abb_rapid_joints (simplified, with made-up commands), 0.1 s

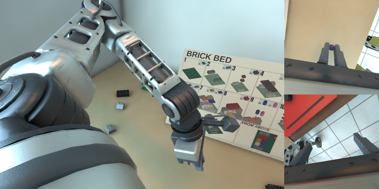R joints 91 1 82 87 89 99 92, 378 -530 183, 0 0 -100, 0 -100 0, 110. L joints 106 55 -126 141 65 -47 31, 313 116 83, 20 -37 -91, -88 -48 0, 14. Torso joints 346. Base. Head 54 40. Camera 89 69 468, 44 62 -65, 81 -58 0
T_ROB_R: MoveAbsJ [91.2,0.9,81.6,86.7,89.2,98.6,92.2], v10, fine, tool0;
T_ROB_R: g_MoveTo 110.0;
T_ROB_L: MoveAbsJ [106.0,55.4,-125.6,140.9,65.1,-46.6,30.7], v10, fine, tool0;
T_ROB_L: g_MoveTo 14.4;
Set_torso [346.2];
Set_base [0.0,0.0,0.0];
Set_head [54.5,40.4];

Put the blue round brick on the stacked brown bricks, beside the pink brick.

T_ROB_R: MoveAbsJ [91.2,0.8,81.6,86.8,89.3,98.5,92.2], v20, fine, tool0;
T_ROB_L: MoveAbsJ [105.3,72.6,-122.7,140.8,72.2,-51.4,15.7], v800, fine, tool0;
T_ROB_L: g_MoveTo 0.0;
Set_torso [347.2];
Set_base [0.1,0.0,0.0];
